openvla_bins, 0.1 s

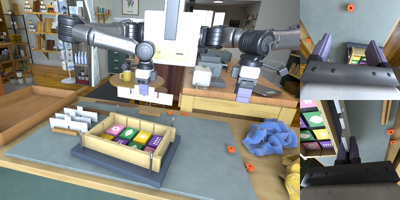R -25 -37 763, -5 92 39, 29 -36 89, 5. L 316 -18 610, -6 92 39, -38 34 -86, 77. Base. Camera 454, 6 -92 -39

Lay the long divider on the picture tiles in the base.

122 134 107 127 130 130 1 128 128 128 128 128 128 209 128 128 128
